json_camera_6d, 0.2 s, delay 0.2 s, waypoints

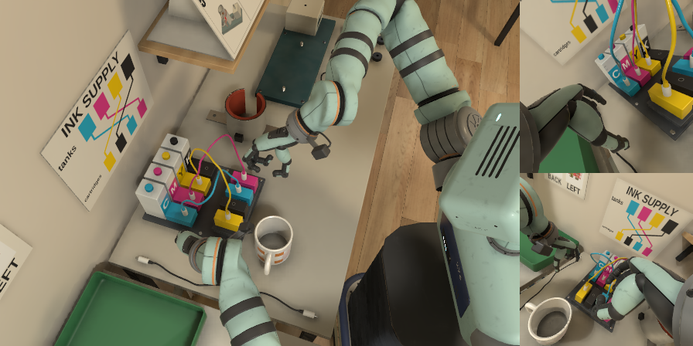R 10 3 829, -10 78 62, -96 -23 13, 14, tips 14 19 90, 15 56 91, 6 36 62. L -127 159 881, 9 35 93, 89 39 -23, 48, tips 13 2 104, 13 -80 104, 6 -36 62. Base. Camera 1739, 0 -50 -87
{"right": {"position": [0.010, 0.003, 0.829], "rotation": [-0.241, 0.585, -0.774, -0.965, -0.229, 0.128], "gripper": 0.014, "thumb": [0.014, 0.019, 0.090], "index": [0.015, 0.056, 0.091], "middle": [0.006, 0.036, 0.062]}, "left": {"position": [-0.127, 0.159, 0.881], "rotation": [0.444, -0.852, 0.277, 0.892, 0.390, -0.229], "gripper": 0.048, "thumb": [0.013, 0.002, 0.104], "index": [0.013, -0.080, 0.104], "middle": [0.006, -0.036, 0.062]}, "base": [0.000, 0.000, 0.000]}

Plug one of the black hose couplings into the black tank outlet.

{"right": {"position": [0.019, 0.035, 0.810], "rotation": [-0.127, 0.646, -0.753, -0.991, -0.117, 0.067], "gripper": 0.012, "thumb": [0.014, 0.022, 0.090], "index": [0.015, 0.055, 0.091], "middle": [0.006, 0.036, 0.062]}, "left": {"position": [-0.141, 0.167, 0.886], "rotation": [0.540, -0.759, 0.364, 0.841, 0.468, -0.270], "gripper": 0.048, "thumb": [0.013, 0.002, 0.104], "index": [0.013, -0.081, 0.105], "middle": [0.006, -0.036, 0.062]}, "base": [0.000, 0.000, 0.000]}
